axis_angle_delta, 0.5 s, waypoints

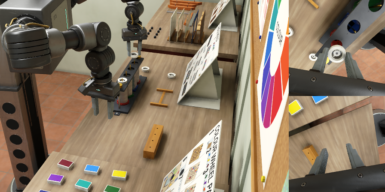R 381 -391 182, 0 0 -100, -96 29 0, 44. L 426 152 168, 0 0 -100, -94 -33 0, 39. Base. Camera 600 -1370 860, -7 85 -52, 100 9 2

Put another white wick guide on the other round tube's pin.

right position: 0.0 0.0 0.0
left position: 0.4 -0.7 -2.0; rotation: 0.02 0.02 -1.00 0.5; gripper: 2.9
base: 0.0 0.0 0.0
